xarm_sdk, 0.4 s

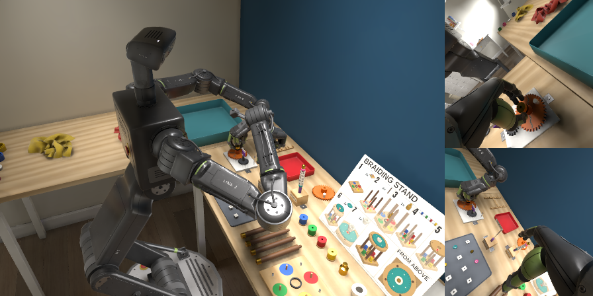R 386 -178 278, 1 0 -100, 90 44 1, 96, tips 15 -12 123, 23 106 124, 6 106 125, -10 40 66, -21 39 60. L 456 182 70, -1 -1 -100, 98 -18 -1, 25, tips 15 -27 124, 24 -67 126, 5 -66 125, -10 -42 58, -22 -41 52. Base. Camera -183 -1013 983, 35 75 -57, 90 -43 -1
right.set_servo_cartesian([386.2, -178.1, 278.4, 179.5, 0.1, 116.4])
right.set_gripper_position(850)
right.move_thumb(15.1, -12.3, 123.0)
right.move_index(23.3, 105.5, 124.3)
right.move_middle(6.1, 106.3, 125.3)
right.move_ring(-10.0, 40.2, 66.1)
right.move_little(-21.4, 38.8, 60.1)
left.set_servo_cartesian([456.2, 181.6, 70.4, -179.5, 0.5, 79.4])
left.set_gripper_position(218)
left.move_thumb(14.8, -27.1, 124.1)
left.move_index(24.0, -67.2, 125.7)
left.move_middle(5.5, -66.2, 125.2)
left.move_ring(-10.0, -42.1, 57.7)
left.move_little(-21.6, -40.8, 52.1)
base.move(0.0, 0.0, 0.0)

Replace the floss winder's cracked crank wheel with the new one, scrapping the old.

right.set_servo_cartesian([385.8, -178.1, 278.6, 179.4, 0.0, 116.4])
right.move_thumb(14.9, -12.0, 123.1)
right.move_index(22.6, 105.6, 124.3)
right.move_middle(6.2, 106.3, 125.3)
right.move_ring(-10.0, 39.8, 66.5)
right.move_little(-21.1, 38.8, 60.2)
left.set_servo_cartesian([456.5, 181.9, 70.9, -180.1, 0.5, 25.2])
left.set_gripper_position(231)
left.move_thumb(14.8, -26.2, 124.1)
left.move_index(23.9, -67.0, 125.7)
left.move_middle(6.5, -67.6, 125.2)
left.move_ring(-10.0, -40.9, 63.3)
left.move_little(-21.5, -40.0, 57.4)
base.move(-0.1, 0.0, 0.0)
